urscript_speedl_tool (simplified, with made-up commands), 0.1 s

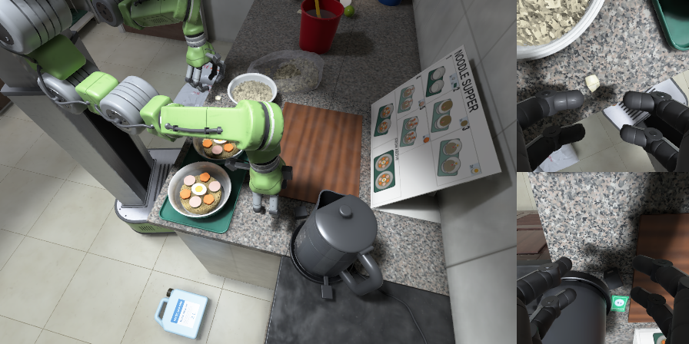R 43 574 274, 17 99 -4, 24 0 97, 59, tips 18 -38 147, 18 37 147, -18 37 147, -18 -37 147. L -164 622 727, 11 99 -10, -66 0 -75, 33, tips 18 25 130, 18 -25 130, -18 -24 131, -18 25 131. Base. Camera 1488, 1 86 52, 100 -1 0

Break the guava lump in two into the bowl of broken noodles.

right: speedl(in_tool([0.000, 0.000, 0.000, 0.00, 0.00, 0.00]), a=5)
right: rq_move(134)
right: set_thumb([0.000, 0.000, 0.000])
right: set_index([0.000, 0.000, 0.000])
right: set_middle([0.000, 0.000, 0.000])
right: set_ring([0.000, 0.000, 0.000])
left: speedl(in_tool([-0.008, -0.005, 0.032, 0.11, -0.23, -0.64]), a=5)
left: rq_move(187)
left: set_thumb([0.000, 0.000, 0.000])
left: set_index([0.000, 0.000, 0.000])
left: set_middle([0.000, 0.000, 0.000])
left: set_ring([0.000, 0.000, 0.000])
set_base([0.000, 0.000, 0.00])
